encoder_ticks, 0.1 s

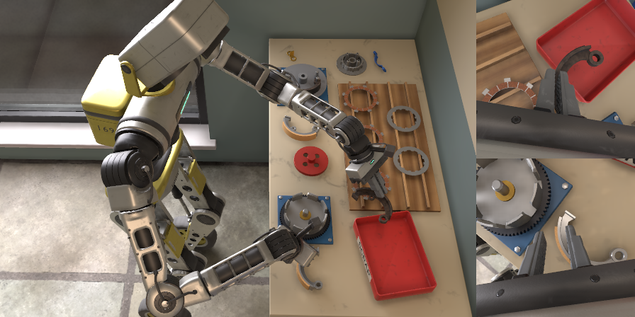R joints 30 42 -39 105 -117 71 -23, 460 -146 62, 25 46 -85, 88 -47 0, 27. L joints 49 10 -42 74 -150 69 11, 630 41 115, 56 -28 -78, -45 -89 -1, 5. Torso joints 455. Base. Camera 483 -820 1435, -16 54 -82, 97 25 -2
2392,2527,1600,3243,719,2861,1785,27,2609,2161,1570,2891,346,2831,2177,5,455,0,0,2048

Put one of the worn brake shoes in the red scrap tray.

2392,2527,1601,3244,720,2861,1785,27,2669,2082,1535,2708,378,2737,2116,0,455,0,0,2048
